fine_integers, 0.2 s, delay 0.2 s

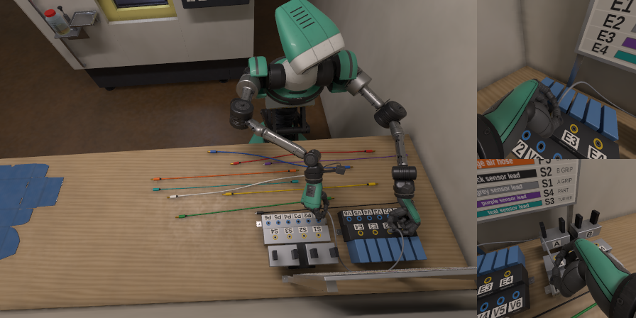R 740 -8 140, 38 52 -77, 81 -59 0, 0, tips 18 38 107, 20 52 108, 6 46 62, -10 43 56, -22 42 51. L 815 242 103, 52 -50 -70, -71 -71 -2, 0, tips 18 -40 106, 19 -51 107, 7 -45 62, -10 -44 56, -22 -42 51. Base. Camera 922 -302 1003, -45 -2 -89, 5 100 -5
73969,-779,14028,-24042,-12211,-8705,0,1764,3795,10746,1980,5197,10838,631,4571,6237,-1014,4284,5556,-2183,4164,5082,81505,24226,10278,24540,-10220,10461,0,1805,-3960,10589,1943,-5108,10698,665,-4535,6223,-1029,-4355,5570,-2204,-4188,5068,0,0,0

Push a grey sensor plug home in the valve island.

74544,-925,13905,-24116,-11977,-8835,0,1889,5083,9970,2160,4028,10053,632,4540,6172,-1028,4282,5517,-2179,4213,5048,81712,24384,9172,24649,-10160,10203,46,2141,-6143,9101,2415,-3185,9204,614,-4536,6213,-1041,-4364,5567,-2227,-4160,5090,-15,4,-1
